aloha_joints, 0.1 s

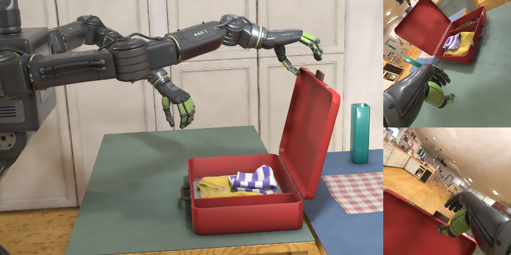R joints 95 9 -85 45 35 -43 58, 803 -79 383, 58 1 -82, 82 -1 58, 50, tips 15 15 125, 21 79 126, 4 79 126, -12 80 121, -28 82 109. L joints 104 71 -123 115 78 -30 7, 457 256 145, 8 -1 -100, -75 66 -6, 30, tips 15 -24 124, 21 -69 125, 4 -70 125, -12 -70 122, -28 -72 109. Torso joints 418. Base. Camera 456 -1635 672, 2 96 -28, 100 -4 -5
[1.810, 1.237, -2.139, 2.014, 1.362, -0.526, 0.116, 0.31, 0.015, -0.024, 0.124, 0.021, -0.069, 0.125, 0.004, -0.070, 0.125, -0.012, -0.070, 0.122, -0.028, -0.072, 0.109, 1.657, 0.161, -1.485, 0.787, 0.611, -0.758, 1.018, 0.52, 0.015, 0.015, 0.125, 0.021, 0.079, 0.126, 0.004, 0.079, 0.126, -0.012, 0.080, 0.121, -0.028, 0.082, 0.109, 0.418, 0.000, 0.000, 0.000]

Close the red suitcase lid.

[1.811, 1.238, -2.139, 2.015, 1.361, -0.526, 0.117, 0.32, 0.015, -0.024, 0.124, 0.021, -0.070, 0.125, 0.004, -0.070, 0.126, -0.012, -0.070, 0.121, -0.027, -0.072, 0.109, 1.650, 0.112, -1.478, 0.679, 0.626, -0.702, 0.978, 0.51, 0.015, 0.014, 0.125, 0.021, 0.079, 0.126, 0.004, 0.079, 0.126, -0.012, 0.080, 0.121, -0.028, 0.081, 0.109, 0.418, 0.000, 0.000, 0.000]
